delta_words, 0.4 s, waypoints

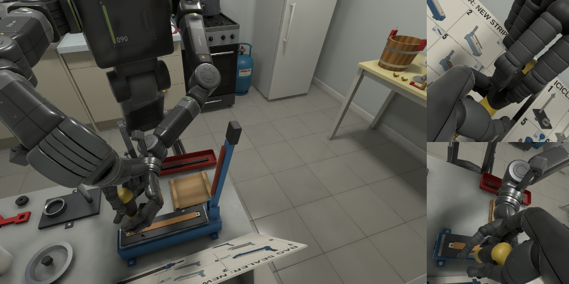R -196 407 259, -4 98 -20, 11 21 97, 24, tips 14 25 124, 24 64 126, 6 65 125, -10 43 56, -22 42 51. L -212 466 238, -56 18 -81, -82 0 57, 17, tips 15 -31 125, 23 -63 126, 6 -63 125, -10 -40 66, -21 -39 59. Base. Camera 659, -1 68 74, 100 1 0

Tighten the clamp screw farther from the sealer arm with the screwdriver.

R left 2 down 5 near 1 tipnear 1 cw 56 tipright 1 close 15t504522494i498489496m500490496r500500500l500500500 L left 1 near 1 close 15t501493498i500505499m500505499r500500499l500500499 B500500500
